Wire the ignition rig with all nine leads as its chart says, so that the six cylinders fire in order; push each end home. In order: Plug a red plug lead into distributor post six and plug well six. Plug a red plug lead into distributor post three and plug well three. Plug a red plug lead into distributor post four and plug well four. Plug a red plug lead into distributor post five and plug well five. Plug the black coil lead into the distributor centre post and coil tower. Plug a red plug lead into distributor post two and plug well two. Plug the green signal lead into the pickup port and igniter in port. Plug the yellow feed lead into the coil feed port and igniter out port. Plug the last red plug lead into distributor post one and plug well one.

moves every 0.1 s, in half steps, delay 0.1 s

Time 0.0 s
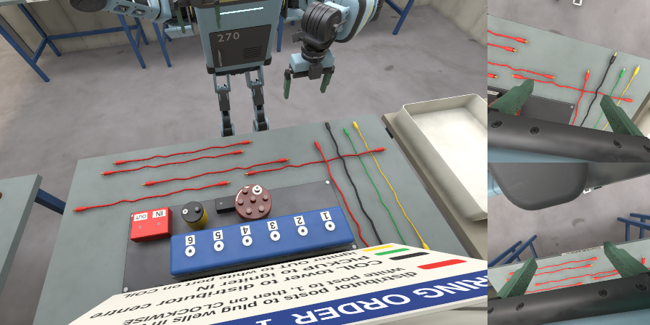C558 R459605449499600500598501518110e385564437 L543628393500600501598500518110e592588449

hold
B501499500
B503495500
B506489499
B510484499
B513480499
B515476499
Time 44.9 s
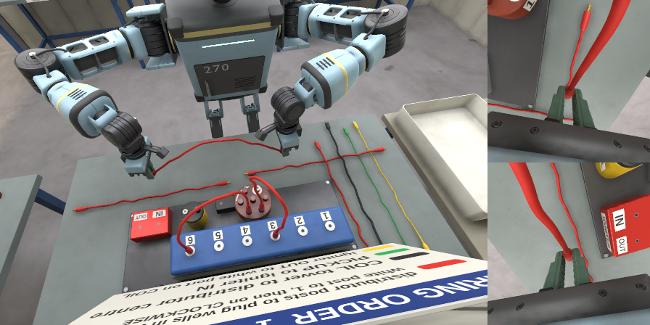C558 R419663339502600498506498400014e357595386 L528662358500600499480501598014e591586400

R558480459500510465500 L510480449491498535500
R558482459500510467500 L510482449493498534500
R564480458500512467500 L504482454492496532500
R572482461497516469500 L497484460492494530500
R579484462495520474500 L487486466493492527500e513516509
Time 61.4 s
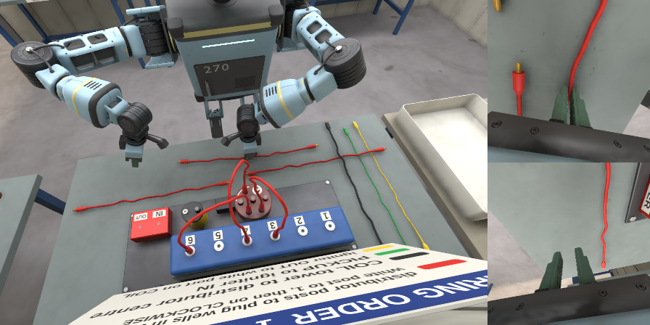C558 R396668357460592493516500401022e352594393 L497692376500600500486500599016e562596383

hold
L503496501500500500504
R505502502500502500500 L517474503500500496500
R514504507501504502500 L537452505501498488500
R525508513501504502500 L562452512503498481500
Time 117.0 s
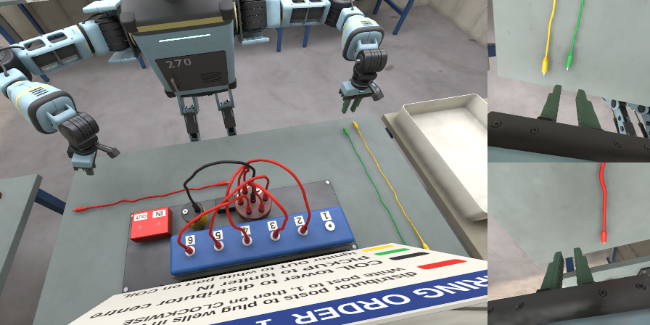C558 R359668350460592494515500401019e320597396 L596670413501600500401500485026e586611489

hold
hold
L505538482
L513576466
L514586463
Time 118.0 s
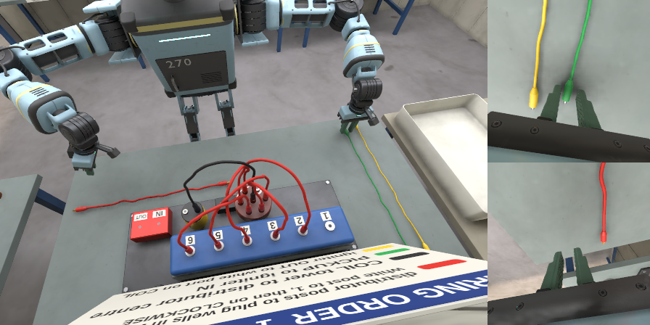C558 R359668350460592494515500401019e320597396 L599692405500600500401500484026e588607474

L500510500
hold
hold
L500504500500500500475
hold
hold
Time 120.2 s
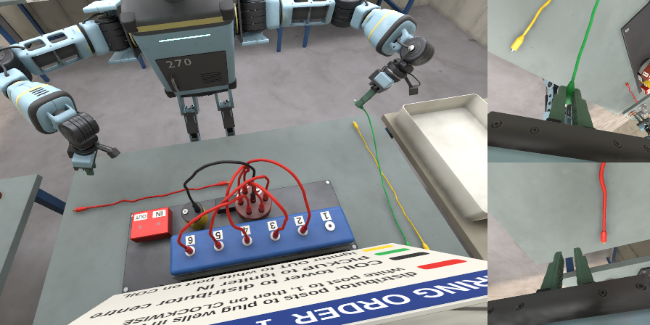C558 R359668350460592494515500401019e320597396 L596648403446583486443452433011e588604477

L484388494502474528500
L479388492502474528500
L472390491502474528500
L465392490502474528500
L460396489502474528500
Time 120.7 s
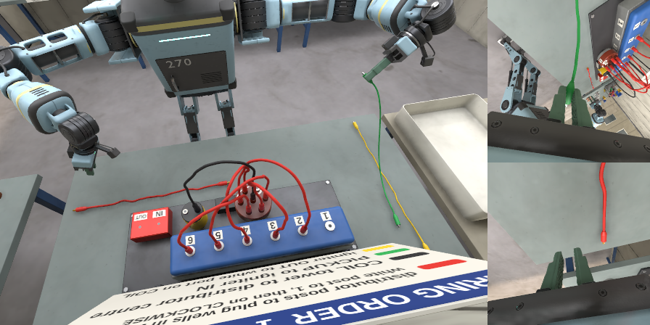C558 R359668350460592494515500401019e320597396 L590617401431567472476442422011e588602478

L450404487502472528500
L441412485502472528500
L427424484501474526500
L417436482503474525500
L408452480503476525500
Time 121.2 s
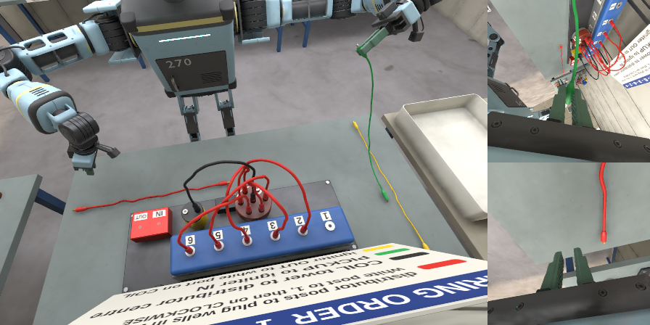C558 R359668350460592494515500401019e320597396 L572594397426550455511442419011e587604484

Re501500502 L401472481503480521500e497522523
L397494480505486511500
L397512480507494501500
L399532480509502491500
L400540482510506484500
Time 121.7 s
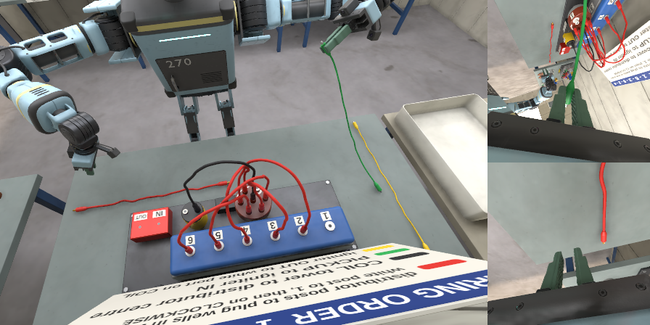C558 R359668350460592494515500401019e320597396 L544593392428548450522448418011e587605485

L400544482512508484500
L402548483510508484500
L405552484510508484500
L407554483509506485500
L407554483509506487500
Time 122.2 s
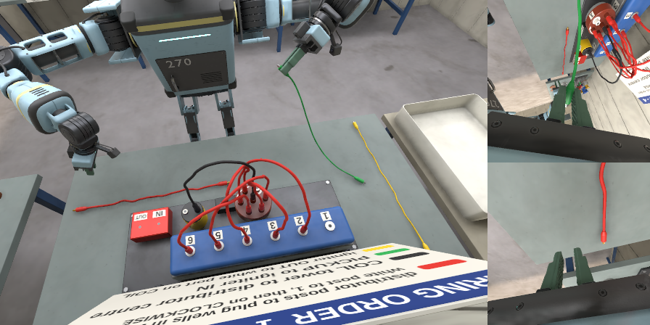C558 R359668350460591494515500401019e320597396 L517607387433563461509454411011e588598472

Re498500501 L408556485509506487500e491460427
L410558486509506487500
L412558485509506487500
L414564484508506488500
L414566484508506488500
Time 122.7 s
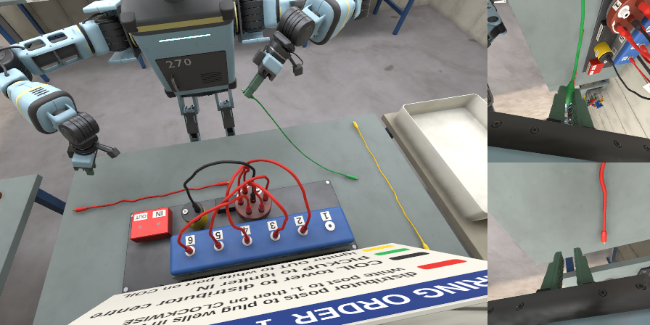C558 R359668350460591494515500401019e320597396 L492623383440574471498462407011e583588449

L415566486508506488500e450462399
L416564485508506488500e442466399
L416566485508506488500
L418570484508504488500
L421572485508504488500
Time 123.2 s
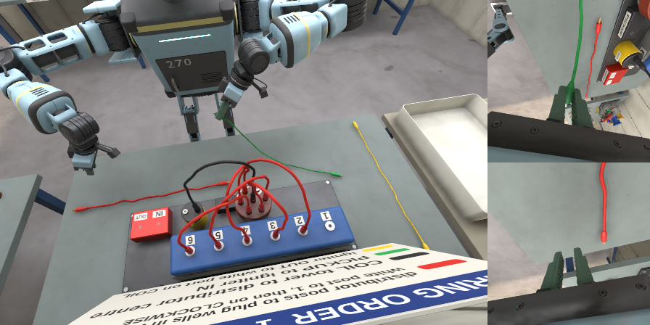C558 R359668350460591494515500401019e320597396 L468642379448583481489471405011e565581421

L422574487508506490500
L424576486508506490500e409510420
L424576486508506488500e404514427
L426576487508506488500
L429578488508506488500
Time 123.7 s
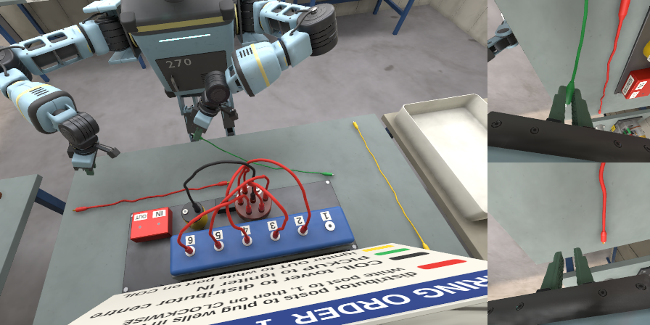C558 R359668350460592494515500401019e320597396 L447663375457590491480481404011e540586400

L431580487508506488500
L433582488508506488500
L436580489508504488500
L439574490508504488500
L450562492
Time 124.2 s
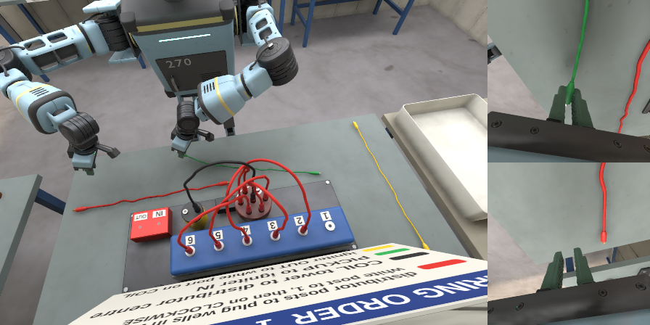C558 R359668350460591494515500401019e320597396 L429685372468595501473491404011e514601390

L462546493501502497500
L480524496
L495508498
L500502500500500500500
hold
L500502500500500500510
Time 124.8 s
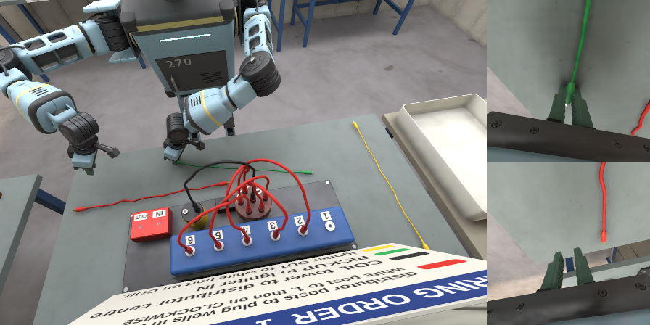C558 R359668350460592494515500401019e320597396 L424692372469595501472492404011e507606389

L500502500500500500507
L501502502
hold
L501498502
R503500501 L505482502500506500500
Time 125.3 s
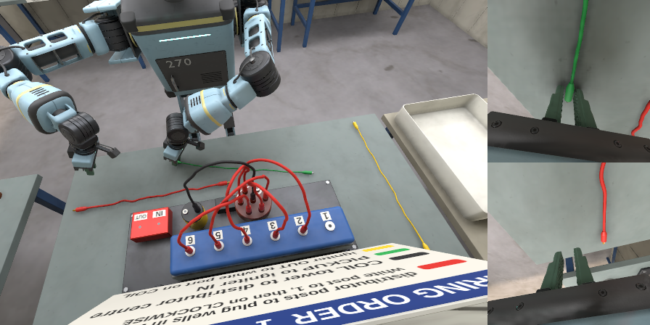C558 R359668350460592494515500401019e320597396 L424691372469595501472492404018e507606389

R505502502 L513464499500514500500
R510502502 L519464498502522499500
R513504505500502500500 L524478500504530498500
R513504505 L529488500504534498500
R513504505 L529492500501536497500
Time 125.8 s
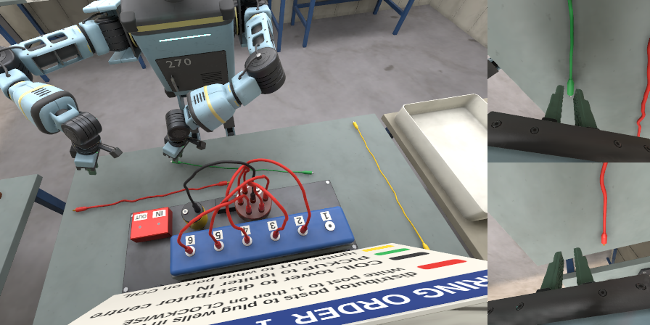C558 R361669350460592494514500401019e321597395 L428685372471595509454494411018e512604390

R516504506 L530492499501538497500
R516504506500502500500 L530492499502538499500
R516504506 L534494498502538499500
R516506506500502500500 L537494499503538497500
R519504507 L539494498503536497500
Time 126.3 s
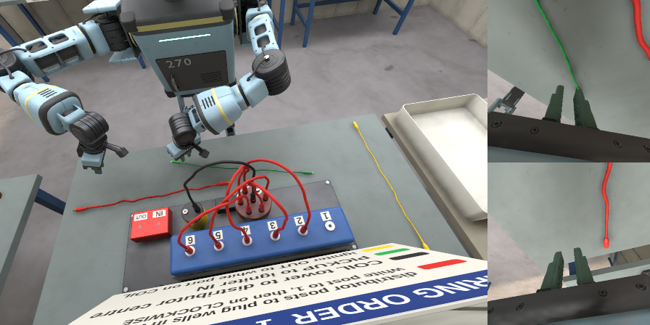C558 R366670352460591494513500401019e323598392 L437683371478596519426496433018e516606390

R519504507500502500500 L542496496501536497500
R521504508 L547496497501538497500
R521504508500502500500 L549496496502538499500
R521504508 L549496496502536499500
R521504508502502499500 L549496496503536497500
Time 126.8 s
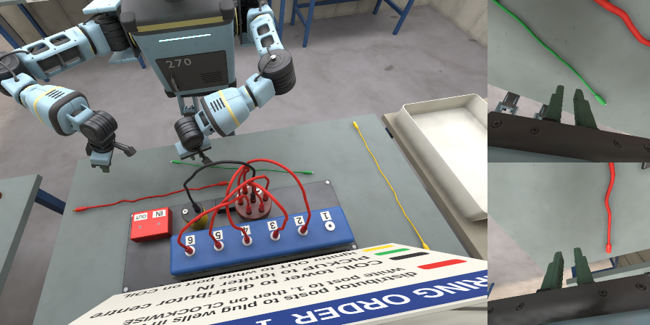C558 R371671354460591495511499401019e327598389 L450681370487596527407498463018e521606391

R521504508502504499500 L550496495503538497500
R521504508 L552496494501538497500
R524504509500502500500 L554498493501538497500
R526504508 L555498495501538497500
R527506507500502500500 L558498493503536497500
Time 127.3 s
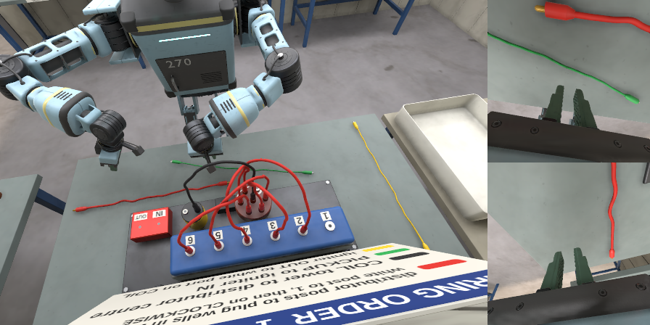C558 R377672356460592496509500400019e331599386 L464680369500595530400501498018e526605392

R528504509500504500500 L560498493503536497500
R528504509e524496485 L560498493502538499500e520488506
R526504510500502500500 L560498493502538499500
R526504510500502500500 L561498490501536497500
R527504512500504500500 L562500492503536497500
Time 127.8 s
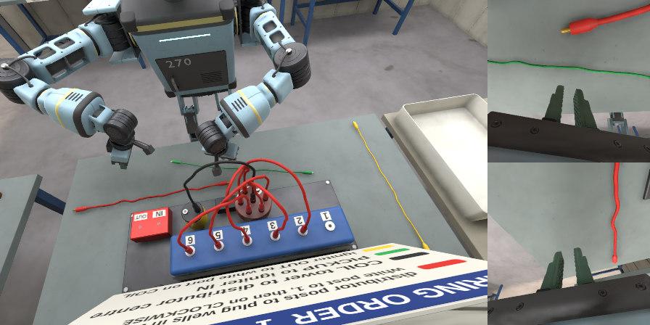C558 R385673359460592497507500400019e337599382 L480680367512595530406502533018e532603394

R531504510 L562496492501538497500
R531504510500502500500 L562496492501538497500
R531504510 L564498491503536497500
R532504512500504500500 L566500490504536498500
R532504512 L566498490502538499500
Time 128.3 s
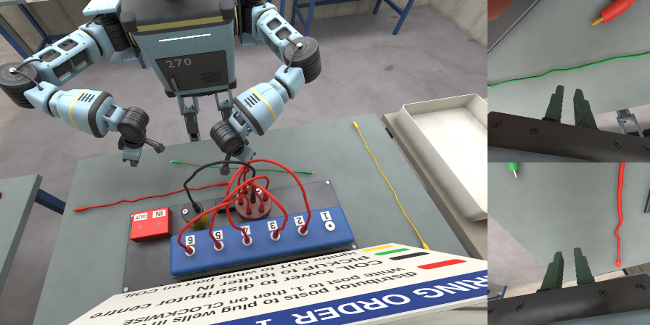C558 R393674362460591498504500400019e344600378 L498679364525594525423503564018e540601397

R534504511500502500500 L566498490501538497500
R534504511500502500500 L566498490501536497500
R532506512500504500500 L566498490501536497500
R534506511 L566498490501538497500e531484521
R534504511502504499500 L566498490503538497500
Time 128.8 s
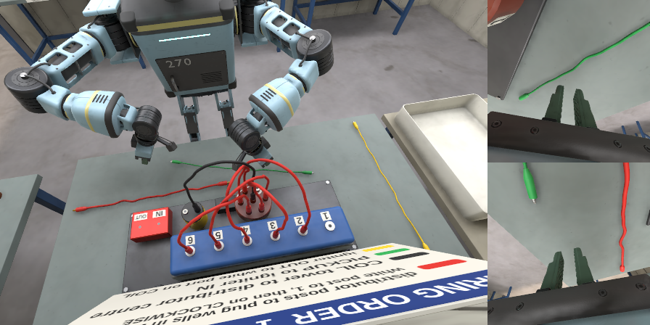C558 R402676365459591499501500400019e352602375 L516679361533593516451503587018e549598403

R536504512 L566496490504538498500
R536506512500502500500 L564498491502538499500
R536504512500504500500 L566498490501536497500
R537504514500504500500e535500491 L566496490501536497500
R539504513500502500500 L566496490501536497500
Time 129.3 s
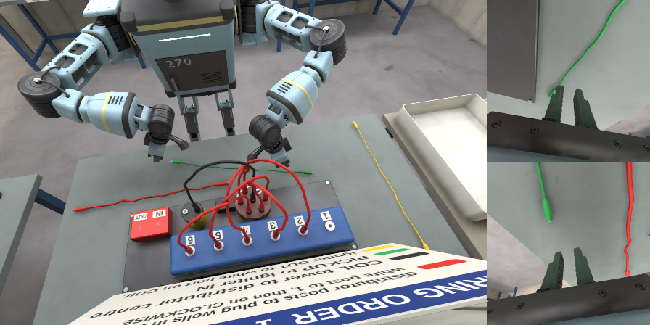C558 R412677368460591501498500400019e362604372 L534678359539592504484502599018e559596410

R538504511500502500500 L566496490503538497500
R538504511500504500500 L564496491503538497500
R534506513500504500500 L559498491502534499500
R521504508 L537498494502522499500
hold
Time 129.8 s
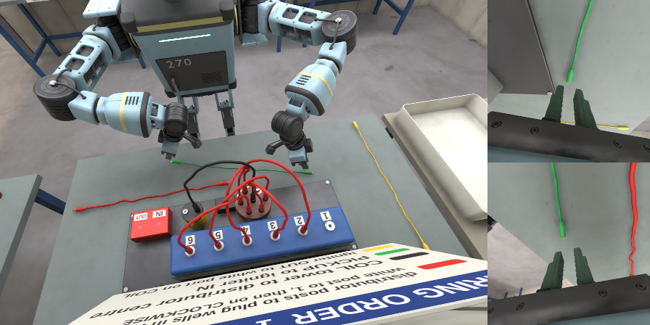C558 R422678371459591502495500400019e371605370 L551677356540591493518500598018e567595419

hold
hold
R500512500502506514500 L502514499496496486500
R499526503503510527500e560504497 L504528500495492474500
R499532503503512531500e572502499 L504534500495492469500e471530465
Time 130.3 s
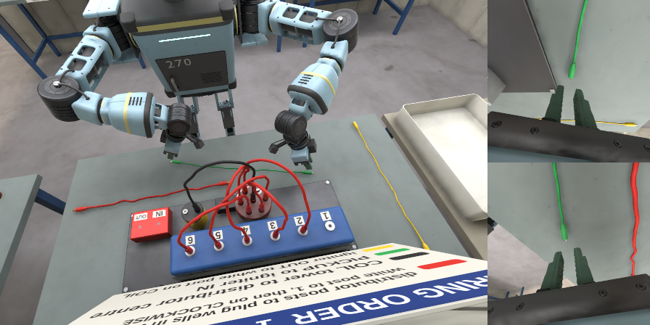C558 R422680372453588505492501400019e377606370 L551679356546588492517500598018e564597415

R500530500503512531500e569510502 L504530498494492468500e469532466
R499530503505512531500e568516505 L500530500495492469500
R499526503503510527500e563510509 L500524500495494474500
R501522502501506517500e543510507 L501524502497496484500e478526481
R503522501501502506500 L500522500499498492500e490528493
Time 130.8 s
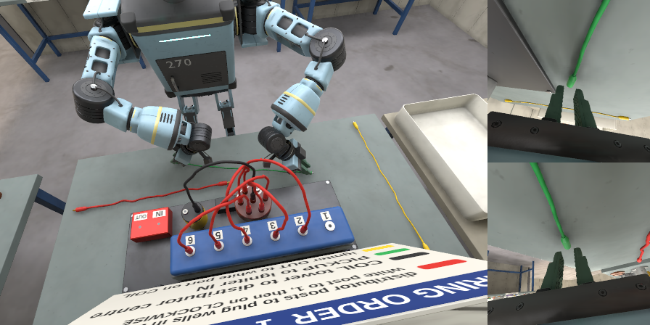C558 R422688372432572513482500402019e394609371 L552687356569572492511501599018e556604407

R500522500 L501522502e497528499
R499516498 L500516500e501520502
R498512501 L500512500e503514503
R500504500
R500504500500500500500
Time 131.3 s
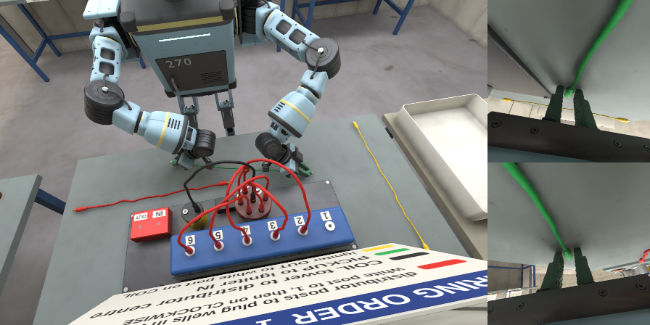C558 R422692372431571513481500402018e395611372 L552691356570571492510501599018e556609407

R500504500500500500482 L500504500500500500482
hold
hold
hold
hold
